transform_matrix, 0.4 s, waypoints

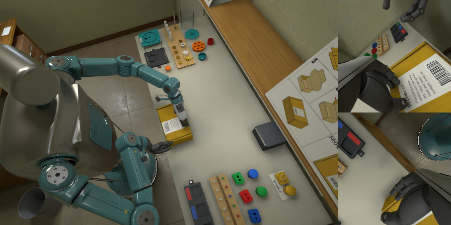R 413 -161 174, 95 0 -31, -31 0 -95, 38, tips 15 20 125, 21 73 125, 4 73 125. L 515 -23 90, 1 -1 -100, -18 98 -1, 32, tips 15 -23 125, 21 -70 125, 4 -72 126. Base. Camera 442 -428 993, 2 47 -88, 95 -28 -13
right matrix: 0.001 -0.311 0.951 0.413 -1.000 -0.001 0.001 -0.161 0.000 -0.951 -0.311 0.174; gripper: 0.038; thumb: 0.015 0.020 0.125; index: 0.021 0.073 0.125; middle: 0.004 0.073 0.125
left matrix: -0.984 -0.176 0.006 0.515 -0.176 0.984 -0.009 -0.023 -0.004 -0.010 -1.000 0.090; gripper: 0.032; thumb: 0.015 -0.023 0.125; index: 0.021 -0.070 0.125; middle: 0.004 -0.072 0.126
base: 0.000 0.000 0.000

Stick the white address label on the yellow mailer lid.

right matrix: -0.001 -0.310 0.951 0.413 -1.000 -0.001 -0.001 -0.161 0.002 -0.951 -0.310 0.173; gripper: 0.037; thumb: 0.015 0.021 0.125; index: 0.021 0.074 0.126
left matrix: -0.984 -0.176 0.001 0.513 -0.176 0.984 -0.002 -0.019 0.000 -0.002 -1.000 0.094; gripper: 0.030; thumb: 0.015 -0.025 0.125; middle: 0.003 -0.070 0.126
